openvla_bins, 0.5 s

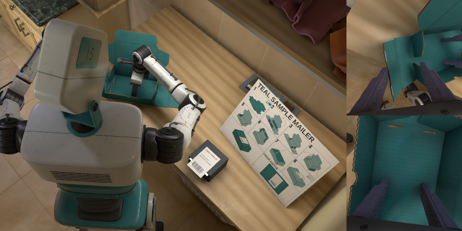R -173 -126 1690, -19 46 87, 17 -86 49, 63. L -365 -196 1633, 41 45 79, 90 -7 -43, 64. Base. Camera 1430, 2 -49 -87

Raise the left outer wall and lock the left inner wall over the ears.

128 128 128 128 128 128 127 189 125 99 133 164 98 127 128 128 128
